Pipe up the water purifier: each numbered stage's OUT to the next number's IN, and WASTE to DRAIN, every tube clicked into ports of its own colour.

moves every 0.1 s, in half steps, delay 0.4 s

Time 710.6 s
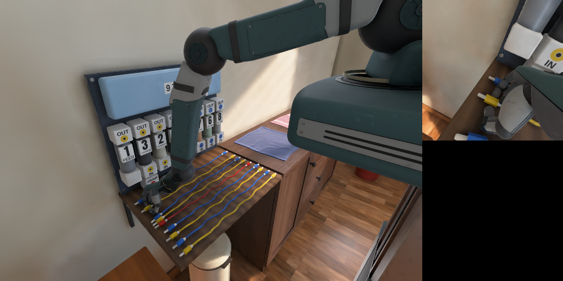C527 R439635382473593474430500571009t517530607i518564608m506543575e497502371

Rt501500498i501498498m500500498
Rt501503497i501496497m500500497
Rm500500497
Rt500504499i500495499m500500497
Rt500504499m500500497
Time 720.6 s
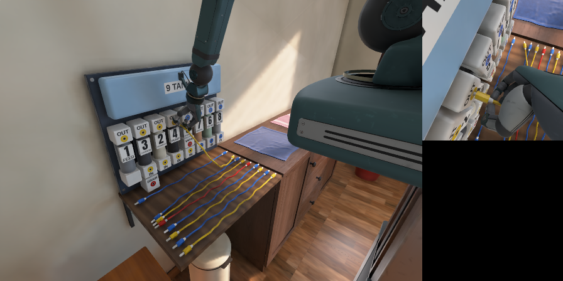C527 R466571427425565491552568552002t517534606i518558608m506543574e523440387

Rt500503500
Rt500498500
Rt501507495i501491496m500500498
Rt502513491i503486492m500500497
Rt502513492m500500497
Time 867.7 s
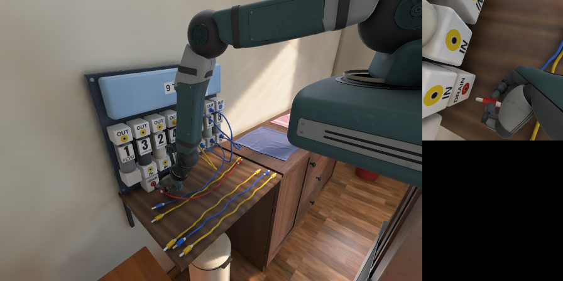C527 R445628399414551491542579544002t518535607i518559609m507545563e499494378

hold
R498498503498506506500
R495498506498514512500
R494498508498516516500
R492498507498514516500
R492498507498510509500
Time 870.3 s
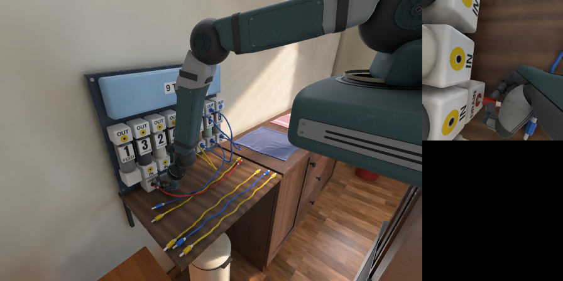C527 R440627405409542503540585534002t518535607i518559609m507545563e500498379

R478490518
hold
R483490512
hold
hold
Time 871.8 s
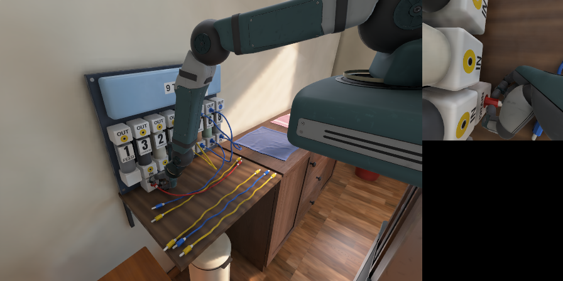C527 R438626407409541504540585533010t516530607i517566609m507544565e500498380

R582450432511478493500m500500503
R584460421513472493500
R589466423517466491500
R595470432522460489500
R602476449527456488500
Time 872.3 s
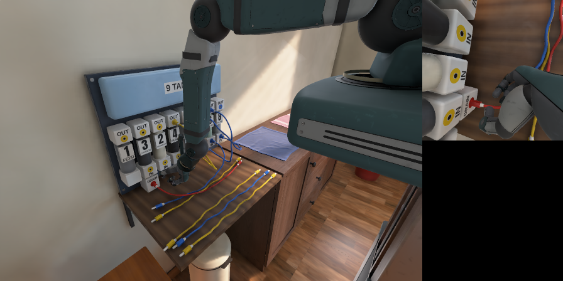C527 R453616402410543501540583539012t517529607i517566607m506544573e501485381

R607480465533454488500
R611484483537452483500
R611488496539452480500
R610490506540454478500
R611492512540458476500
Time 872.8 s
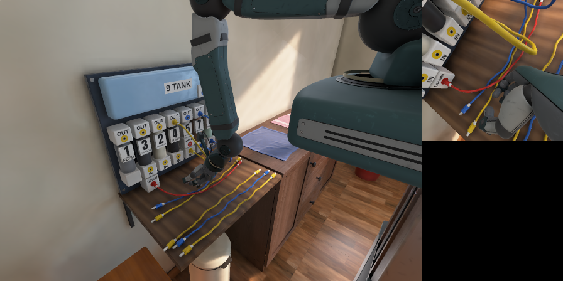C527 R482608384419555479527567569011t517529607i517565607m507544574e502475381

R609496518540460473500
R608498522539462470500
R608498525539462467500
R607498526539464464500
R606502528538466461500
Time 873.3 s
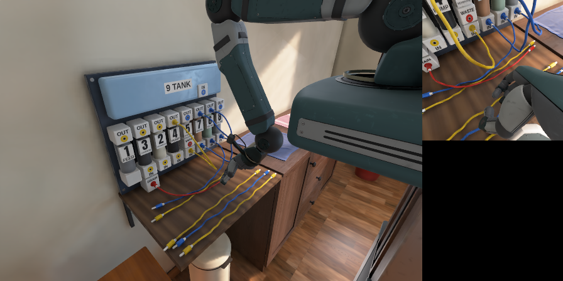C527 R512606386444579475504533594011t517529607i517565607m507544574e513478398

R600506531540466460500
R583512540542464460500
R560520550544462458500
R529532564538458459500
R500542577532454459500
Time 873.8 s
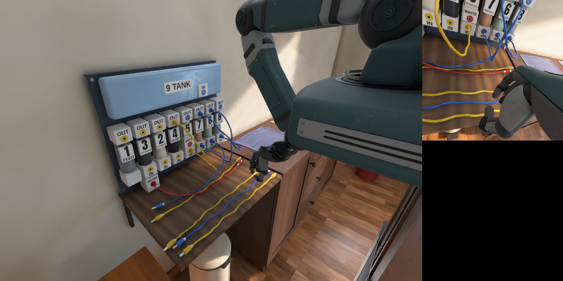C527 R541607394480598494477501597011t517529607i517565607m507544574e535486417

R478548585528452458500
R466550588524452460500
R461550591520454462500
R458548594516460464500
R459540603511470470500
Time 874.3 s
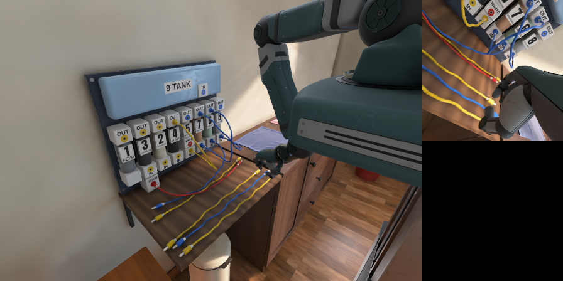C527 R548616413512596526439487578011t517529607i517565607m507544574e545493422

R462530608503482480500
R474514600495502493500
R487500584488516506500
R494492559487520510500
R498492534490518510500
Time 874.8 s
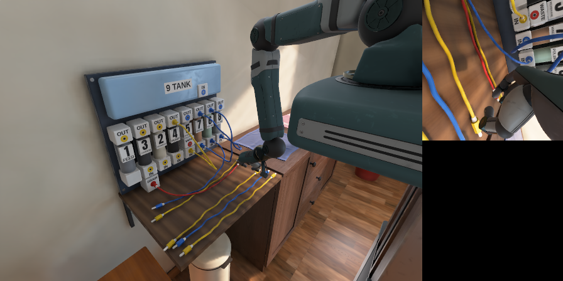C527 R538627440528586544415500553011t517529607i517565607m507544574e543494421

R499494517495510506500
hold
hold
hold
R493502499505492497500
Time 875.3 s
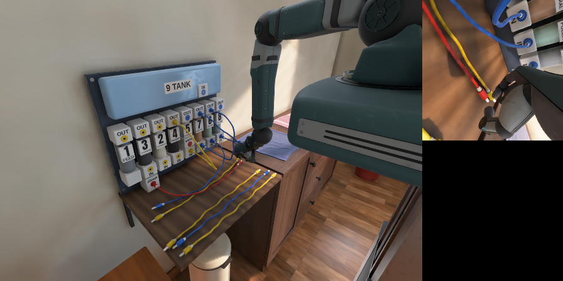C527 R537627454527591533423500564011t517529607i517565607m507544574e546489422

R486508499511484493500
R483516499512482492500
R483520502512484492500
R489522501507490495500
R496520499504496498500
R504514495
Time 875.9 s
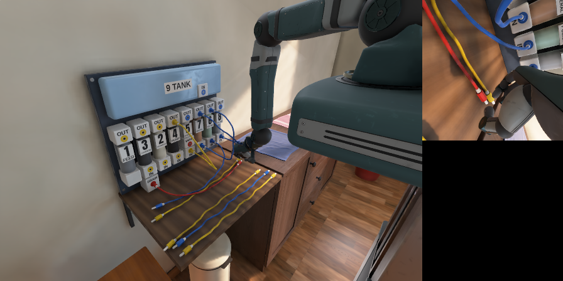C527 R535628454528588539419500558011t517529607i517565607m507544574e545492422

R508506493
R511502493500502500500
R512500492
R512502492500502500500
R513504493
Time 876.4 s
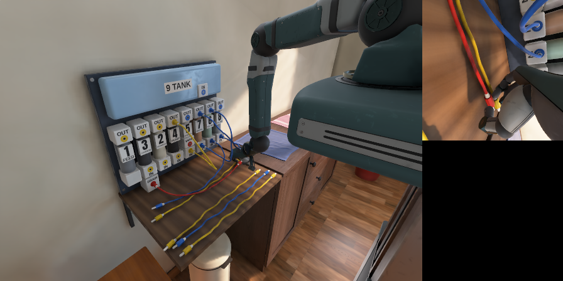C527 R533632454528585545415500553011t517529607i517565607m507544574e544497421

R513506493500502500500
R512508492500502500500
R507508495
R503506500
hold
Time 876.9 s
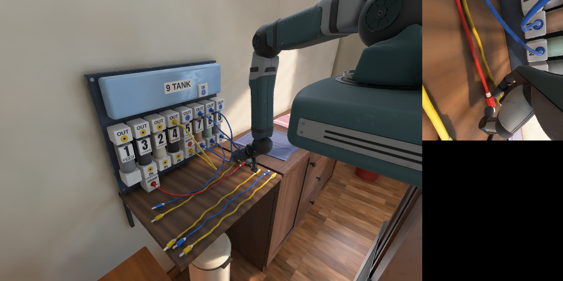C527 R537633452529585544416500555011t517529607i517565607m507544574e545498422

hold
hold
Rt500504500i500495500
hold
Rt500504500
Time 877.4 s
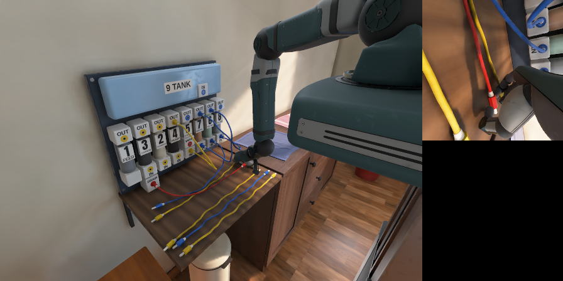C527 R538634451529585544417500555011t517529607i517565607m507544574e546500422

Ri501495500
Rt500501500i500498500
Rt500499499i500499499
Rt500502498i500497498m500500498
Rt501504497i501496497m500500497
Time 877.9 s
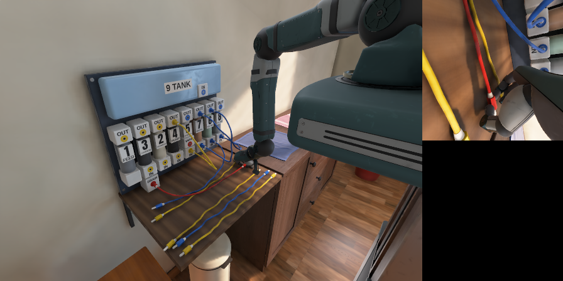C527 R538634451529585544417500555006t518532607i518561608m507544574e546500422

Ri501496498m500500497
Rt501505498i501495499m500500497
R497500498503496500500m500500497
R491500495509490495500m500500497
R485500490520480491500t500505498i500495498m500500497
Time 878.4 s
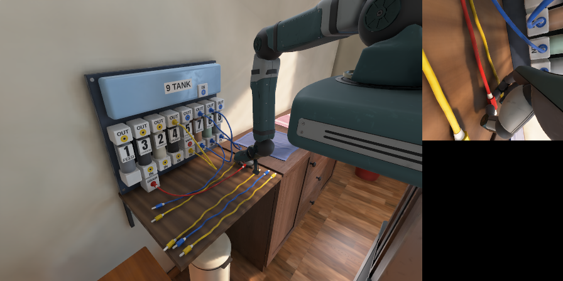C527 R538634451529585544417500555004t518533606i518559607m507544571e546500422

R480500489531472486500m500500497
R482500491535472485500
R488502493534474483500m500500497
R494502495526482487500
hold
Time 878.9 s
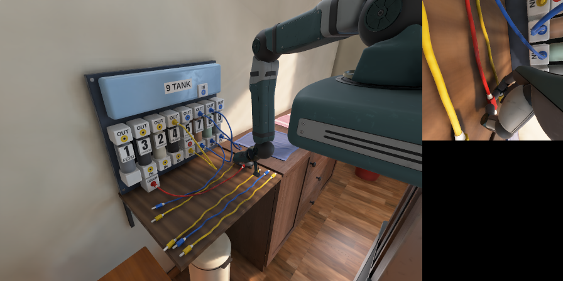C527 R535634451528578555411499546003t518533606i518559608m507544567e543504420

R500500500504498498500i501494497m500501499
hold
hold
hold
hold
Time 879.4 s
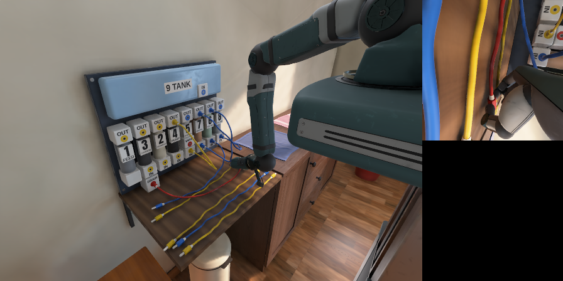C527 R533633450525562574405500532004t517533606i518559608m507544564e542511417

Rt502513493i503488493m500500501
R498500499t503522486i505480486m500499502
R497492490500498500500t504528479i505474479m500500501
R496484479
R493474461500494500500t505529479i506473479m500500499
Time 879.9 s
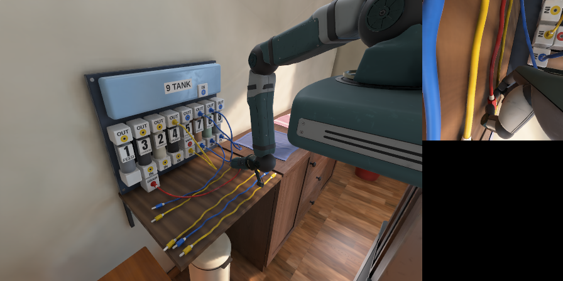C527 R533633450525562575405500532004t518533606i520559608m507545563e542511417

R490468446500490500500i506473478m500500499
R486466425500486500500
R483470409500484500500
R480474400500480500500t503530476i507472477m500500499
R480480397500478500500
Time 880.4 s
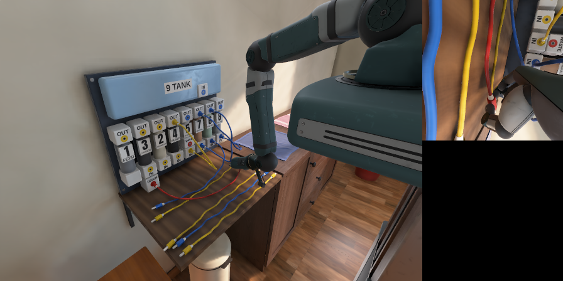C527 R531628442522562576404500527003t519534607i518558608m507545564e538507417

R481482395498476499500
R484480401494474495500
R494474421482478483500
R504464444474484472500
R515446468476486463500
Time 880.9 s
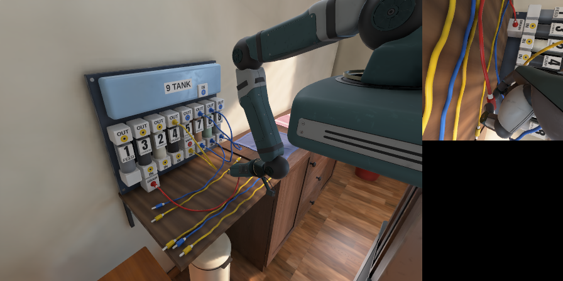C527 R526622416508562578400501509003t520534607i518558608m507545563e525507408

R520432488481484459500
R506426505486480460500
R485428519487478464500
R460442540492474468500
R444458558497472472500
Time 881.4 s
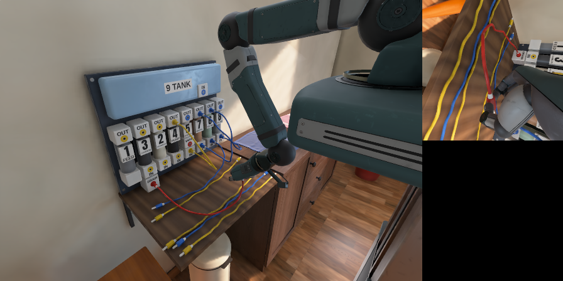C527 R528610402513573567404526491001t521535607i518558608m507545562e517485404

R435470569499470476500t501528478
R431478573500470477500
R428486571502472481500
R424496567502472484500
R419508560501474486500
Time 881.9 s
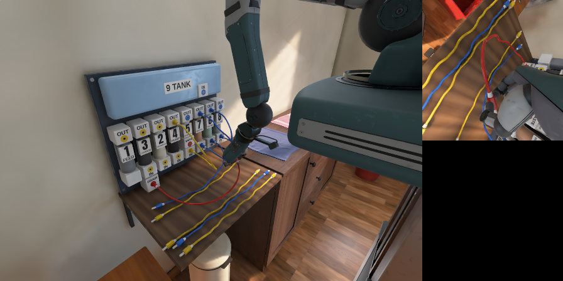C527 R518597413517572568420550467001t521536607i518558608m507545562e522455398

R415516555502476488500
R423520546501480493500
R432520538501484493500
R443518526501488496500
R455514521500492497500
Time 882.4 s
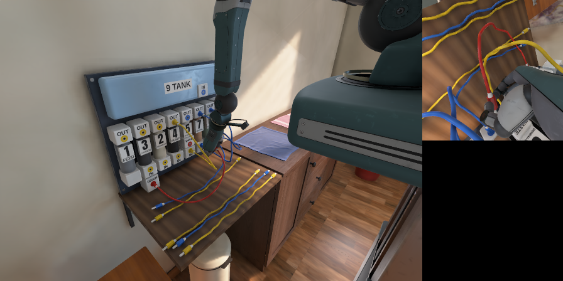C527 R497597431510569572439561450001t521536607i518558608m507545562e520455397

R469512514501494498500
R478508508501496498500
R489504501500498500500
hold
hold
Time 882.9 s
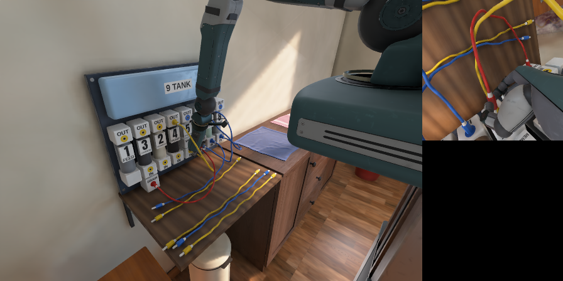C527 R483601439505568573447564444001t521536607i518558608m507545562e516463397

hold
R496498505496492492500
R491498511492484484500
R489498514491480480500
R490500513491480483500
R494500508494488488500
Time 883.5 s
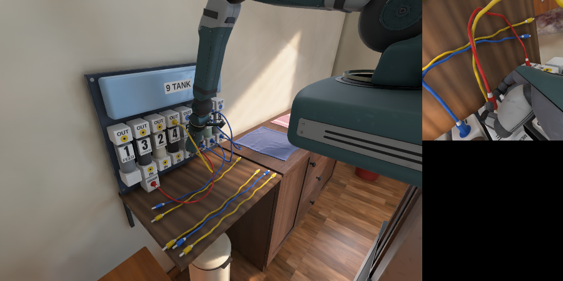C527 R482602439505568573449564443001t521536607i518558608m507545562e516464397

R498498503498496496500
R500498500
hold
R500500500
R496500505502500501500
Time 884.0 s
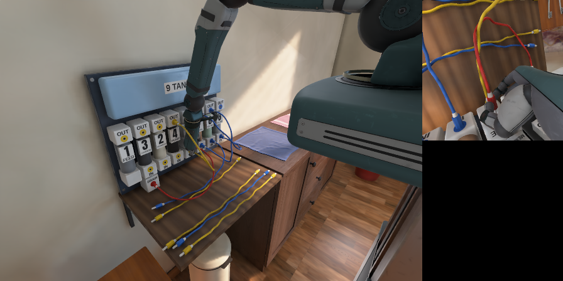C527 R479602441504572569467566433001t521536607i518558608m507545562e515467397

R493502505503500502500
R492502507
R493500505
R495500506
R495500506
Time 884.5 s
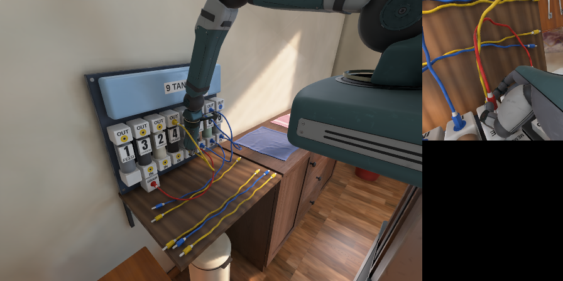C527 R479602442503572570466566433001t521536607i518558608m507545562e515467397

R493500505
R495500503
hold
hold
R495498506498500499500
